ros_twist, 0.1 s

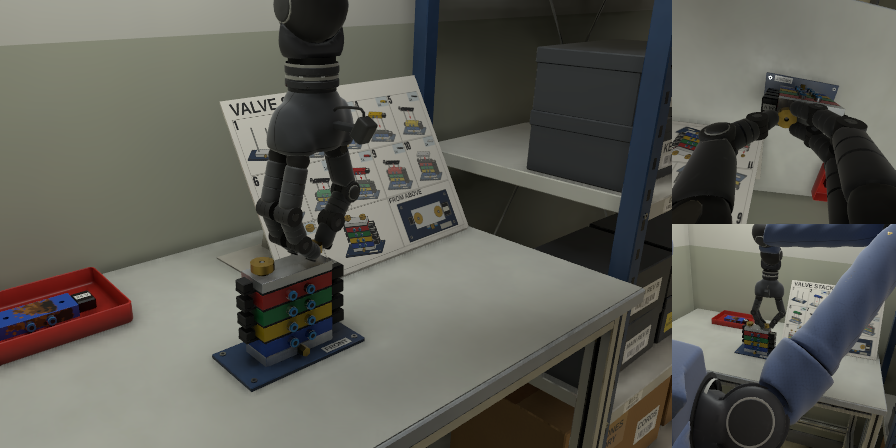R 629 -181 141, 0 1 -100, 6 100 1, 13, tips 0 -18 176, 15 17 177, -15 18 178. Base. Camera 152 331 427, 61 -71 -36, -76 -65 0

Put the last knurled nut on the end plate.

twist: {linear: {x: -0.004, y: -0.001, z: -0.002}, angular: {x: 0.00, y: 0.00, z: -1.75}}
gripper: {position: 0.000}
thumb: {thumb_x: 0.000, thumb_y: 0.000, thumb_z: 0.000}
index: {index_x: 0.000, index_y: 0.000, index_z: 0.000}
middle: {middle_x: 0.000, middle_y: 0.000, middle_z: 0.000}
cmd_vel: {linear: {x: 0.000, y: 0.000}, angular: {z: 0.00}}
